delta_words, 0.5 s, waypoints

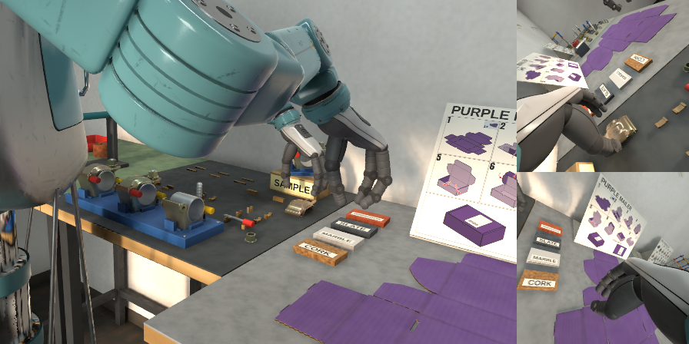R 146 188 600, 0 100 0, 97 0 26, 17, tips 15 31 124, 21 63 126, 4 63 126. L 112 270 932, -2 100 2, -82 -2 58, 57, tips 15 -11 124, 23 -83 125, 7 -83 125. Base. Camera 335, 1 25 97, 100 -6 0

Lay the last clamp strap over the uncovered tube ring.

R right 0 open 1t500500500i500500500m500500500 L right 6 down 3 away 5 open 1t500500500i500500500m500500500 B500500500
